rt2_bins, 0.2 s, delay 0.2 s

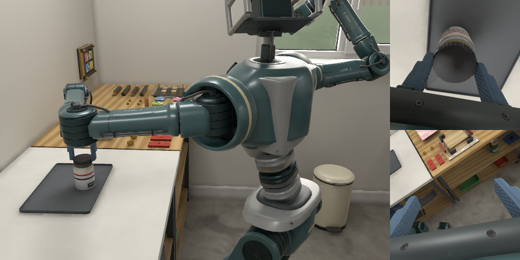R 182 -443 470, 72 19 -67, 20 -98 -6, 110. L 530 251 109, 0 1 -100, 85 53 0, 60. Base. Camera -408 942 633, 54 -76 -36, -81 -58 1

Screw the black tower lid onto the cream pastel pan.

0 128 128 128 128 128 128 0 129 128 126 128 128 128 137 128 128 128
